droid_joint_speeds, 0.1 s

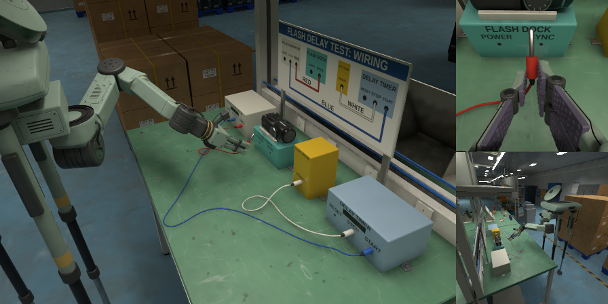R joints -69 105 92 141 136 67 -88, 725 -7 92, 78 0 -62, 0 -100 0, 12. Torso joints 612. Base. Camera 317 -956 720, 30 79 -53, 92 -39 -7

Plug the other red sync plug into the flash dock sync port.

[0.06, 0.06, -0.02, -0.11, -0.24, -0.03, 0.11, 1.00, 0.001, 0.000, 0.000, 0.00]
